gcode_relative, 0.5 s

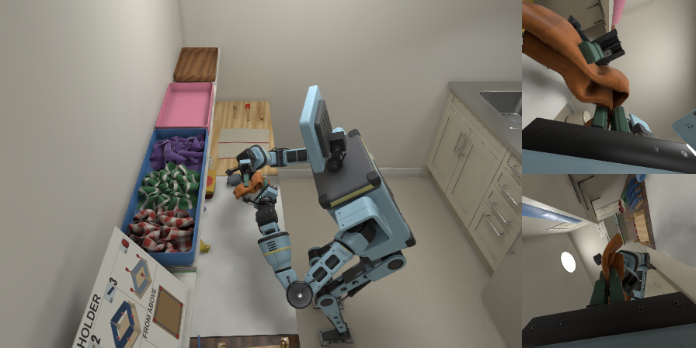R 503 -4 296, 1 100 1, -11 1 -99, 5. L 425 -22 299, -1 -100 0, -54 0 84, 8. Base. Camera 518 1239 1348, -5 -78 -62, -100 5 2

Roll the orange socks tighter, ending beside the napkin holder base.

T1 G91 G1 X2.2 Y-0.1 Z15.0 A-0.2 B-16.5 C0.1 S6.0
T2 G91 G1 X-3.4 Y-0.2 Z0.1 A0.0 B-1.3 C0.0 S8.2
